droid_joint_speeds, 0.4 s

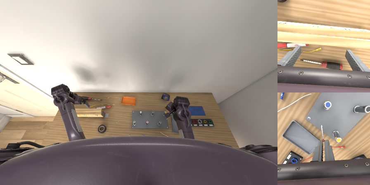R joints -18 2 -1 114 11 -96 38, 357 -241 103, 0 -1 -100, 74 67 -1, 4. L joints 5 3 33 95 -1 -101 -32, 416 449 132, 0 0 -100, 0 100 0, 110. Torso joints 888. Base. Head 0 57. Camera 123 1 785, 54 0 -84, 0 -100 0

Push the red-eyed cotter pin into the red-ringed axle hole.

[-0.35, 0.37, -0.78, 0.31, -0.52, 0.13, -0.39, 1.00, 0.00, 0.00, 0.00, -0.01, 0.00, 0.00, 0.00, 0.00, 0.000, 0.000, 0.000, 0.000, 0.00, 0.00]
